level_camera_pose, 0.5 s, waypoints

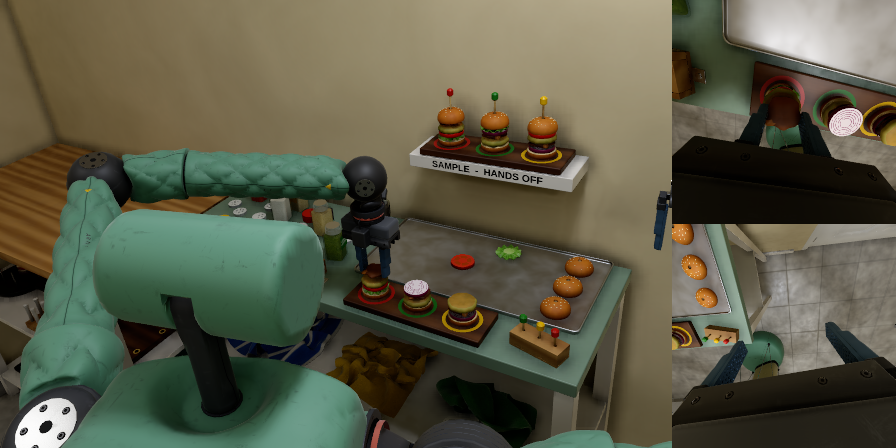R 503 581 825, 0 100 0, 89 0 -45, 110. L -10 735 1086, 0 100 0, 82 0 -57, 43. Camera 817, -6 49 87, 99 12 0
R626645456500600500589500455110 L498684522500600500582500443043

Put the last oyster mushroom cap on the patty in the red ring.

L498686522500600500582500442067
